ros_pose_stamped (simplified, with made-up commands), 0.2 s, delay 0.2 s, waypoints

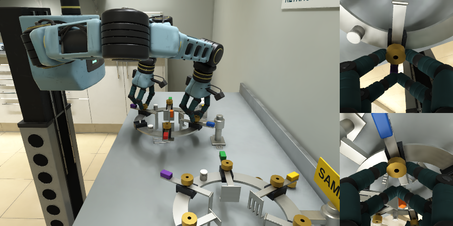R 464 -114 131, -17 16 -97, -69 -72 0, 18, tips 19 -16 130, 19 17 131, -19 4 126, -19 -5 125. L 269 -7 131, -21 11 -97, -44 -90 0, 18, tips 19 16 130, 19 -18 130, -19 -4 126, -19 6 127. Base. Camera 408 -861 452, -3 92 -39, 100 3 0
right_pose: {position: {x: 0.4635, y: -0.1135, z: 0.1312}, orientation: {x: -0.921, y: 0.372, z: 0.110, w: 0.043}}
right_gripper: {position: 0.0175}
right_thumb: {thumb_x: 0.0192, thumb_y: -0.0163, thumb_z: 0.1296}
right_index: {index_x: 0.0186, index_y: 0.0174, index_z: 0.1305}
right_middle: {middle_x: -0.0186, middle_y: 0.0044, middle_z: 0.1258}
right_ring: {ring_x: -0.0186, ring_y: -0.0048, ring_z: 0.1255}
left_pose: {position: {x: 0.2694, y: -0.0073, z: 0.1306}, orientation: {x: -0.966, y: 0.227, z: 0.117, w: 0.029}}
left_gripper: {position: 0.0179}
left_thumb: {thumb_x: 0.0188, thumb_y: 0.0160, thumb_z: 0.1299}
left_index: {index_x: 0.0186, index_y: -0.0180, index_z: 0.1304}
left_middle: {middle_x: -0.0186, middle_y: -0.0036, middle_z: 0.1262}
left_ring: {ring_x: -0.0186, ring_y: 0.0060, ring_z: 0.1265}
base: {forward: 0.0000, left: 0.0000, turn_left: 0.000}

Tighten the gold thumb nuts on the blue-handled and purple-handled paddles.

right_pose: {position: {x: 0.4764, y: -0.1076, z: 0.1316}, orientation: {x: -0.663, y: 0.738, z: 0.081, w: 0.090}}
right_gripper: {position: 0.0026}
right_thumb: {thumb_x: 0.0188, thumb_y: 0.0165, thumb_z: 0.1094}
right_index: {index_x: 0.0186, index_y: -0.0304, index_z: 0.0925}
right_middle: {middle_x: -0.0186, middle_y: -0.0281, middle_z: 0.0988}
right_ring: {ring_x: -0.0186, ring_y: 0.0269, ring_z: 0.0987}
left_pose: {position: {x: 0.2850, y: 0.0019, z: 0.1302}, orientation: {x: -0.709, y: 0.695, z: 0.086, w: 0.085}}
left_gripper: {position: 0.0029}
left_thumb: {thumb_x: 0.0188, thumb_y: -0.0100, thumb_z: 0.1160}
left_index: {index_x: 0.0186, index_y: 0.0230, index_z: 0.1035}
left_middle: {middle_x: -0.0186, middle_y: 0.0224, middle_z: 0.1072}
left_ring: {ring_x: -0.0186, ring_y: -0.0211, ring_z: 0.1075}
base: {forward: 0.0001, left: -0.0002, turn_left: 0.000}
